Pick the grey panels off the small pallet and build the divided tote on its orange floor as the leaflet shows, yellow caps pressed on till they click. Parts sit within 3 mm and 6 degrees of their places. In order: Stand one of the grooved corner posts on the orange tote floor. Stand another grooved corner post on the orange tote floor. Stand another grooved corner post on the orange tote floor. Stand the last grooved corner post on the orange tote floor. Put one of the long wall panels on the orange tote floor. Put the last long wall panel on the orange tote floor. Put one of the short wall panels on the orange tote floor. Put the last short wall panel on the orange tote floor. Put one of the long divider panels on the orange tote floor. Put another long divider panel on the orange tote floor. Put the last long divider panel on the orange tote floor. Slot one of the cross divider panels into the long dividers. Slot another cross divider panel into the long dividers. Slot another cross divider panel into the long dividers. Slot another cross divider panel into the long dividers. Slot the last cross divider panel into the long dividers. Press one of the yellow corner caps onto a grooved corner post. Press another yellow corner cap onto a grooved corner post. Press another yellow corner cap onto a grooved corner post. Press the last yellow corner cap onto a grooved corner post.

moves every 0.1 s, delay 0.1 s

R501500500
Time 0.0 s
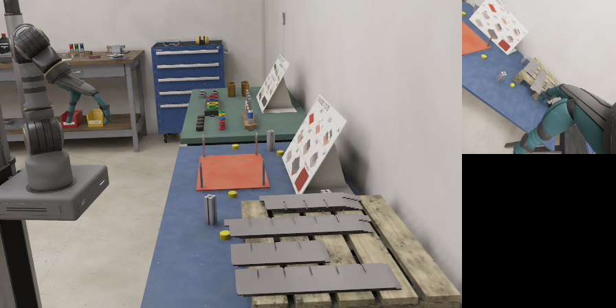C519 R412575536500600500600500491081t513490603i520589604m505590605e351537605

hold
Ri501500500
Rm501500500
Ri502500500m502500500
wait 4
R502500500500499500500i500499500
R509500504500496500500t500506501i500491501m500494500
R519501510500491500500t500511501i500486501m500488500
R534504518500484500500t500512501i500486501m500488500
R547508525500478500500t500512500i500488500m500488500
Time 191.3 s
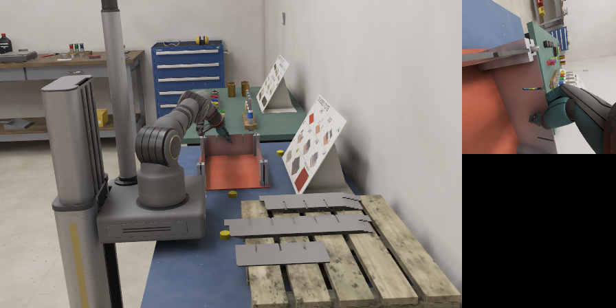C519 R493650727552585510489495599000t513534605i519545605m506544606e468588620

R501503499t500499500i500501500m500501500
Rt500499500i500501500m500501500
Rt500498500i500502500m500502500
Rt500498500i500503500m500502500
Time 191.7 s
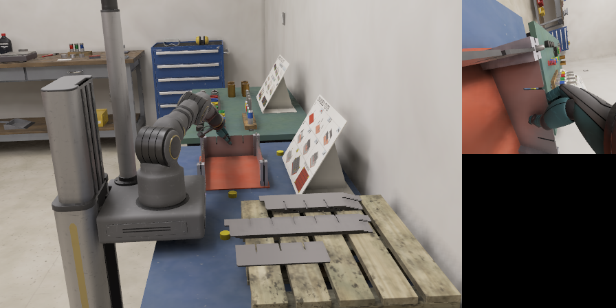C519 R493651727552585510489495599001t513532605i520547605m506546606e468590621

Rt500494499i500506500m500507499
Rt500492499i500508500m500508499
Ri500505500
Rt500496500m499503500
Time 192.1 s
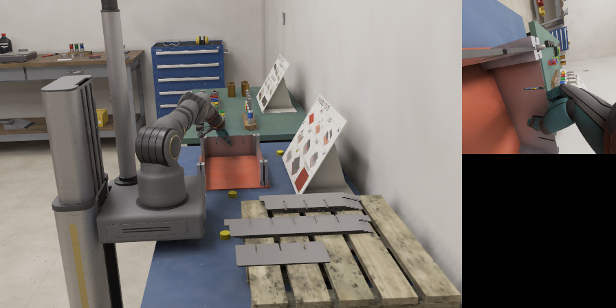C519 R493651727552585510489495599014t513526604i520553605m506553605e468590621

hold
hold
R500489499
R499478499e505491496
R495462498e504481495
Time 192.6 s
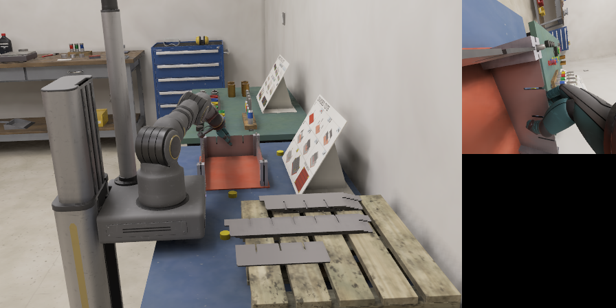C519 R493651727552585510489495599018t513524604i520554605m505555605e468589621

R488452498
R476446497
R465445497
R459448497
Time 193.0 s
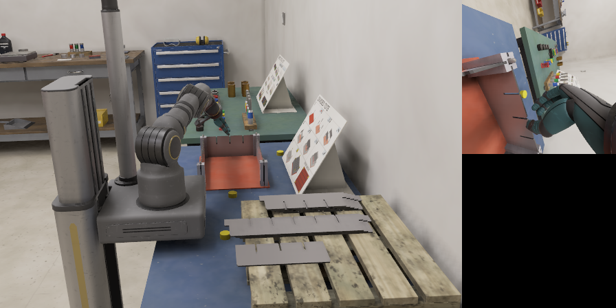C519 R488635727552585510489495599018t513524604i520554605m505555605e468579618

R459451497
R466461497
R475470497
R486482498
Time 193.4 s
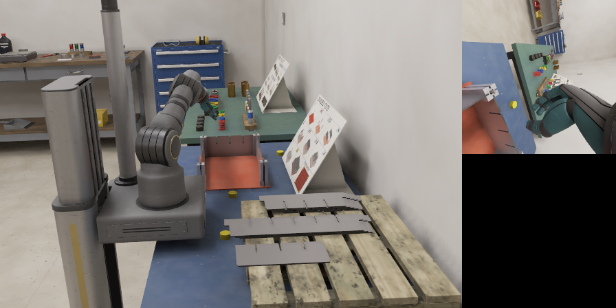C519 R476621726552585510489495599018t513524604i520554605m505555605e462573617

hold
hold
R500499499
hold
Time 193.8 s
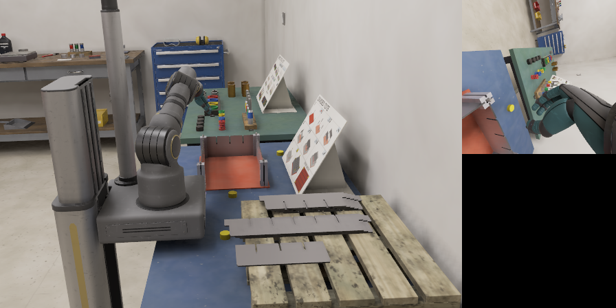C519 R473617726552585510489495599018t513524604i520554605m505555605e461573617

hold
B498497500
B493489500
B485477500
B477466500
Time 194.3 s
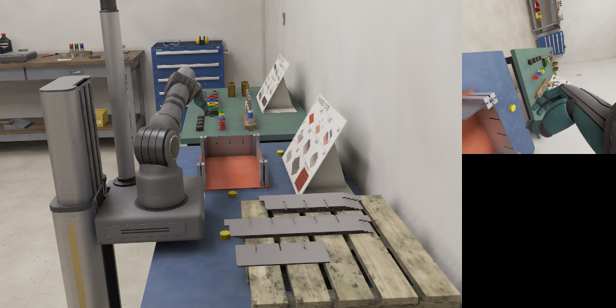C519 R471618722552585510489495599018t513524604i520554605m505555605e459572612

B471457500
B467452500
B465449500
B466450501
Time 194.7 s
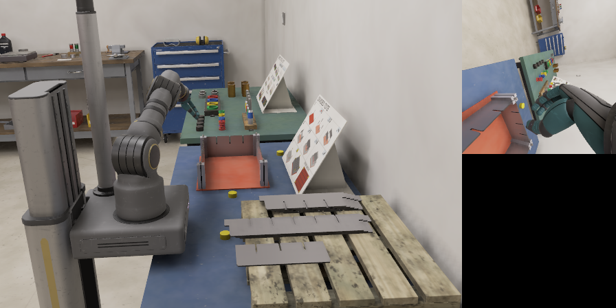C519 R460617704552585510489495599018t513524604i520554605m505555605e450572598

B469454501
B474461500
B480470500
B488482500
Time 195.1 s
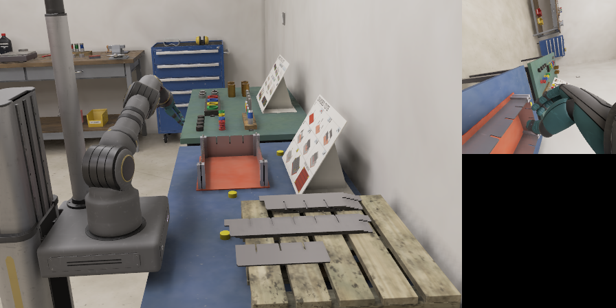C519 R448617685552585510489495599018t513524604i520554605m505555605e438573578

R502500500
hold
B500500500
B498498500
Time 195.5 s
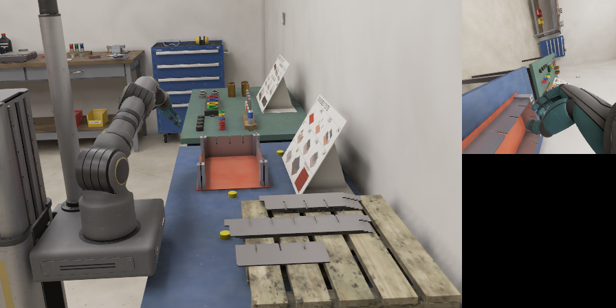C519 R447618682552585510489495599018t513524604i520554605m505555605e435573573

B498497500
B497496500
B497496500
B497495500
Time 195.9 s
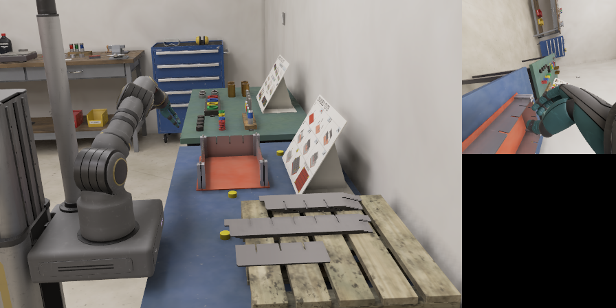C519 R446618680552585510489495599018t513524604i520554605m505555605e434573571

B496494500
B495493500
B495493500
B495493500
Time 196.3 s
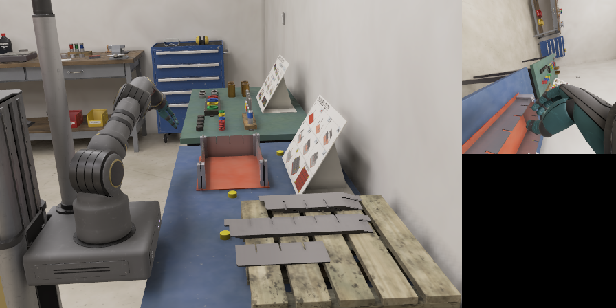C519 R444617677552585510489495599018t513524604i520554605m505555605e432573568

B495492500
B495491500
B494491500
B494491500
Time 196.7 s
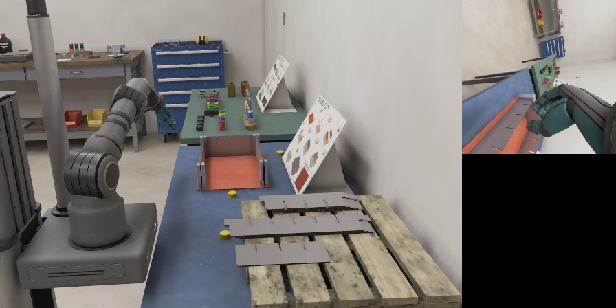C519 R442617674552585510489495599018t513524604i520554605m505555605e431573566

B494491500
B494491500
B493491500
B494491500
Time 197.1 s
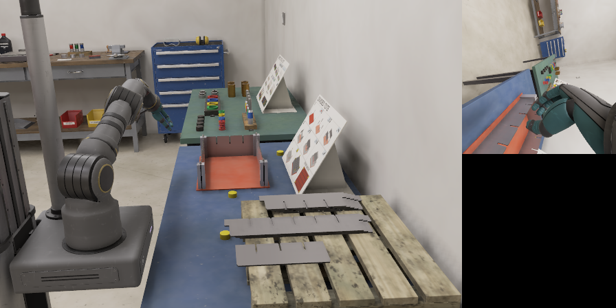C519 R440618670552585510489495599018t513524604i520554605m505555605e429573562

B494491500
B494491500
B494491500
B494492500
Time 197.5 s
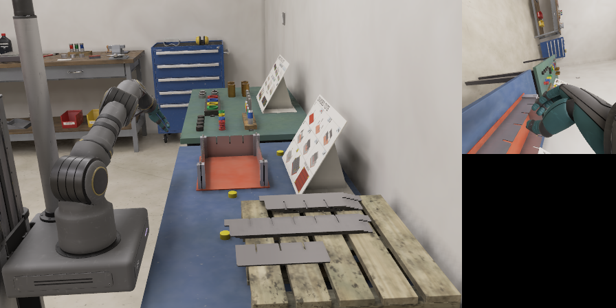C519 R437618666552585510489495599018t513524604i520554605m505555605e426573557

B494492500
B495492500
B496493500
B496494500
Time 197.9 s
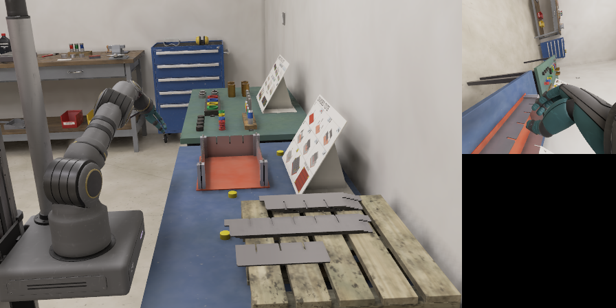C519 R435617663552585510489495599018t513524604i520554605m505555605e424573554

B496494500
B496494500
B497495500
B497496500
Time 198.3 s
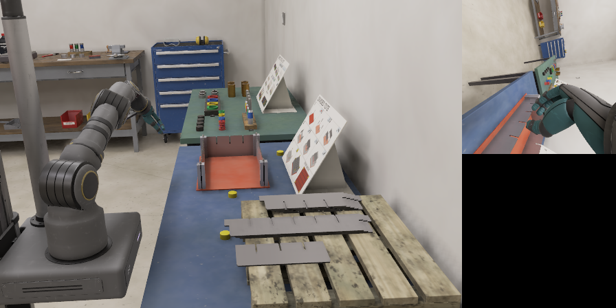C519 R434617660552585510489495599018t513524604i520554605m505555605e422573551

B498497501
B498498500
hold
B499499500
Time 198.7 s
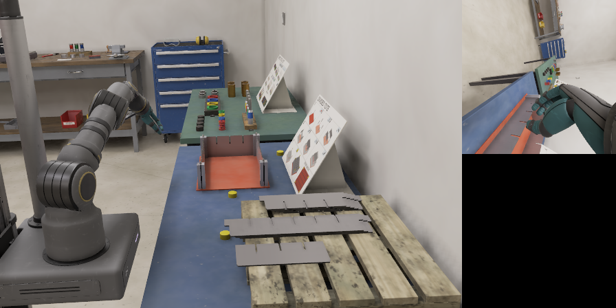C519 R433618659552585510489495599018t513524604i520554605m505555605e422573550

hold
hold
hold
hold
hold
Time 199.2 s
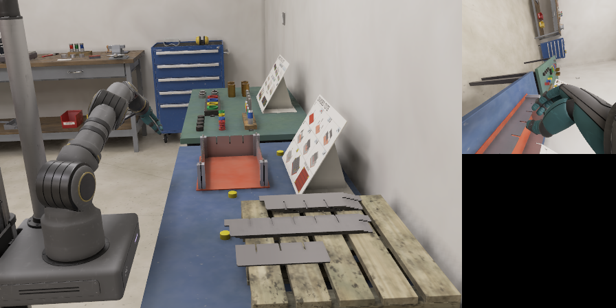C519 R433618659552585510489495599018t513524604i520554605m505555605e421573550

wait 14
B494500500
B481500500
B467501500
B461501500
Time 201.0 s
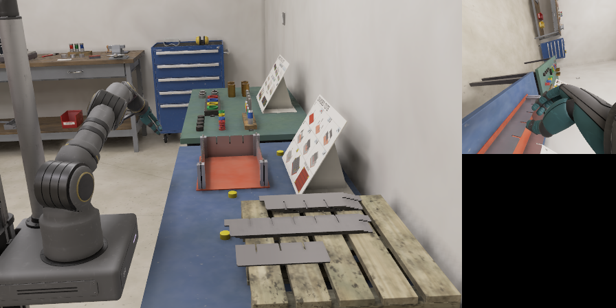C519 R431618659552585510489495599018t513524604i520554605m505555605e418573550

B467500500
B482500500
B489496500
B482489500
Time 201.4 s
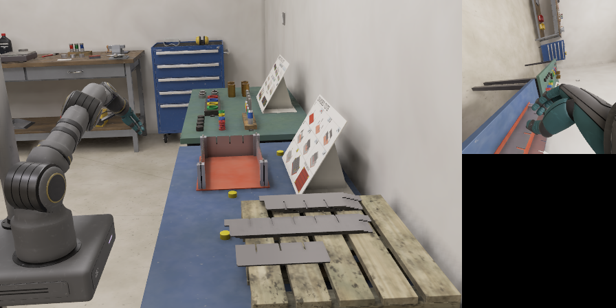C519 R416617658552585510489495599018t513524604i520554605m505555605e405573549

B469481500
B461477500
B462478500
B471483500
